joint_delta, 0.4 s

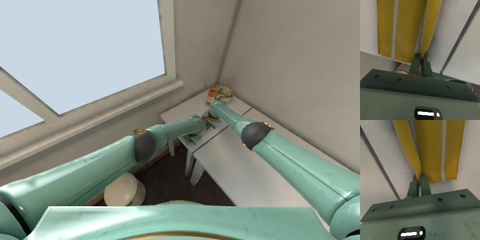R joints 57 4 -54 20 70 -69 -98, 580 -183 15, 10 8 -99, 77 62 13, 7. L joints 57 -18 -92 28 74 -73 25, 479 -62 18, 15 4 -99, -78 -61 -14, 8. Torso joints 406. Base. Head 0 52. Camera 117 0 681, 62 0 -79, 0 -100 0

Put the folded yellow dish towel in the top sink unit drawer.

R474578506698516382611497 L537569492662531414621498 B500500500
